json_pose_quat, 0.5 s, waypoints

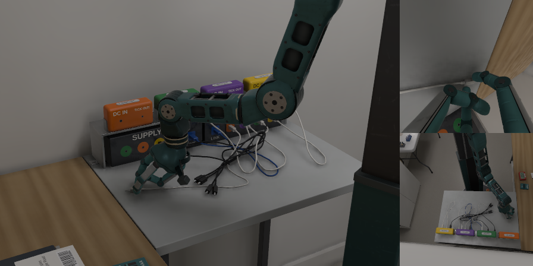R 470 153 835, 47 39 -79, 61 50 61, 33, tips 0 30 107, 19 11 152, -19 11 152. Base. Camera -411 1004 1563, 57 -70 -43, -77 -63 0
{"arm": {"position": [0.470, 0.153, 0.835], "rotation": [0.138, 0.405, 0.855, 0.292], "gripper": 0.033, "thumb": [0.000, 0.030, 0.107], "index": [0.019, 0.011, 0.152], "middle": [-0.019, 0.011, 0.152]}, "base": [0.000, 0.000, 0.000]}

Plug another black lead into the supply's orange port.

{"arm": {"position": [0.444, 0.102, 0.869], "rotation": [0.090, 0.265, 0.909, 0.310], "gripper": 0.032, "middle": [-0.019, 0.011, 0.151]}}
